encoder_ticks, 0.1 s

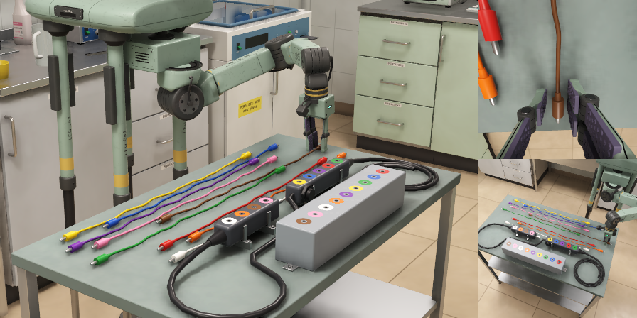R joints -67 107 76 112 74 101 45, 652 85 871, 1 12 -99, -100 4 0, 26. Torso joints 531. Base. Camera 1705 -1760 1576, -55 77 -33, 81 59 1
1284,3267,2909,3328,2885,3196,2556,26,531,0,0,2048

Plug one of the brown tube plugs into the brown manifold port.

1280,3277,2919,3329,2880,3180,2560,26,531,0,0,2048
